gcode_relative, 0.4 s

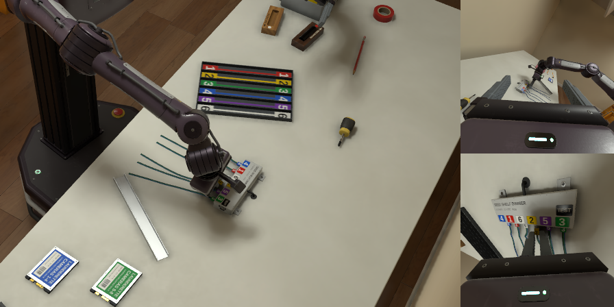R 645 -151 820, -14 44 -89, 13 -88 -46, 9. L 578 231 1097, 37 -93 -7, -83 -36 42, 110. Camera 1348 -1085 2309, -38 52 -76, 76 64 7

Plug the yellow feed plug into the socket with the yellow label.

T1 G91 G1 X7.7 Y1.2 Z-0.6 A0.7 B-0.2 C0.6 S0.1
